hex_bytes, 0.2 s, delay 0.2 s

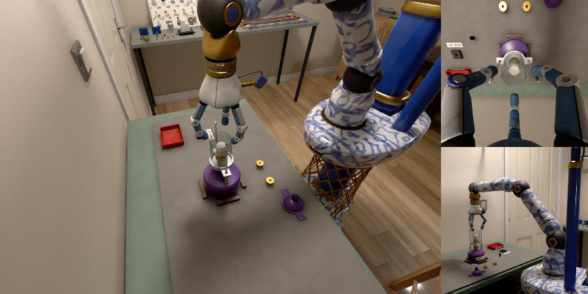R -5 332 395, -1 100 0, -23 -1 -97, 65, tips 0 -41 146, 35 20 146, -35 20 146. Base. Camera 567, -2 70 71, 100 2 0

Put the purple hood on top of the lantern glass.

9D57D6811800800800896800800800800800800800800800800800800
